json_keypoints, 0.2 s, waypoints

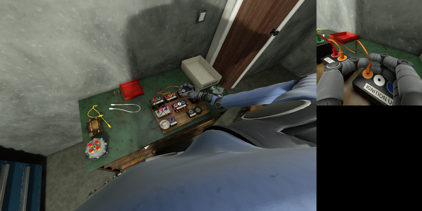R 677 -487 907, 84 48 -25, 50 -86 3, 0, tips 0 -12 159, 15 8 159, -15 12 160. Base. Head -24 58. Camera 117 -38 1744, 48 -21 -85, -40 -92 0
{"arm": {"points": [576.1, -544.8, 937.3, 671.8, -478.5, 906.6, 681.8, -495.8, 907.1], "thumb": [0.0, -11.8, 159.0], "index": [15.2, 7.9, 159.5], "middle": [-15.2, 12.2, 160.5]}, "base": [0.0, 0.0, 0.000], "head": [-0.411, 1.012]}

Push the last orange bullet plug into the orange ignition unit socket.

{"arm": {"points": [570.9, -546.7, 934.9, 666.5, -480.4, 903.9, 677.0, -498.4, 904.6], "thumb": [0.0, -2.8, 153.5], "index": [15.2, 2.5, 156.0], "middle": [-15.2, 3.1, 156.1]}, "base": [0.0, 0.0, 0.001], "head": [-0.417, 1.012]}
